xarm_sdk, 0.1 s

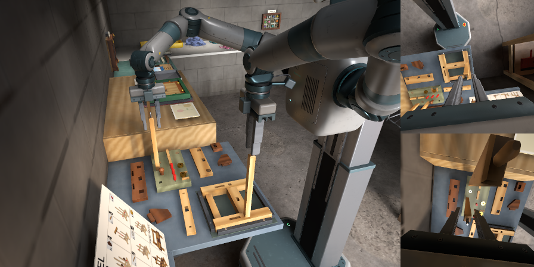R 665 -193 253, 0 1 -100, -100 -2 0, 44. L 397 169 323, 0 0 -100, 1 100 0, 27. Base. Camera 704 771 759, -21 -84 -50, -97 26 -3
right.set_servo_cartesian([665.5, -192.9, 253.0, 179.8, 0.3, -89.0])
right.set_gripper_position(290)
left.set_servo_cartesian([397.2, 169.2, 322.5, -179.9, 0.2, 179.5])
left.set_gripper_position(182)
base.move(0.0, 0.0, 0.0)

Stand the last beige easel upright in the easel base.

right.set_servo_cartesian([665.8, -193.1, 246.6, 179.8, 0.1, -89.0])
right.set_gripper_position(29)
left.set_servo_cartesian([419.6, 198.8, 355.9, -179.9, 0.0, 179.5])
